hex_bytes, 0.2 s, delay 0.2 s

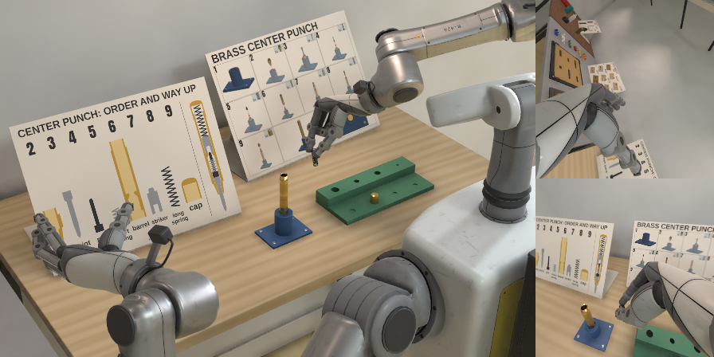R 88 902 1535, -45 85 -29, -55 0 83, 1, tips 16 36 134, 18 59 135, 7 47 73, -11 45 65. L -266 710 1021, -22 -7 97, 97 -13 21, 104, tips 9 10 133, 25 -112 135, 6 -113 135, -11 -113 131. Base. Camera 1072, 0 54 84, 100 1 0

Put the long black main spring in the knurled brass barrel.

96E7D885A8307A07B9FFF8008008008008008008008008008008008007FF7FC7FE800800800000800800800800800800800800800800800800800800800
